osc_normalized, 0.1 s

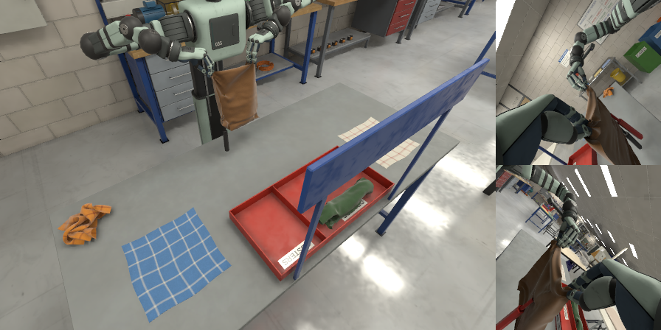R 386 -221 365, 17 40 -90, 44 78 44, 0, tips 12 34 104, 18 43 106, 4 43 106, -11 38 102. L 382 -43 361, 10 -43 -89, -22 87 -45, 0, tips 13 -31 105, 18 -42 105, 6 -41 106, -10 -38 102. Base. Camera 1162 -584 770, -58 39 -72, 57 82 -1

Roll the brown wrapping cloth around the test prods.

[0.000, 0.000, 0.000, 0.000, 0.000, 0.000, 1.00, 0.000, 0.000, 0.000, 0.000, 0.000, 0.000, 0.000, 0.000, 0.000, 0.000, 0.000, 0.000, 0.000, 0.000, 0.000, 0.000, 0.000, 0.000, 1.00, 0.000, 0.000, 0.000, 0.000, 0.000, 0.000, 0.000, 0.000, 0.000, 0.000, 0.000, 0.000, 0.000, 0.000, 0.000]
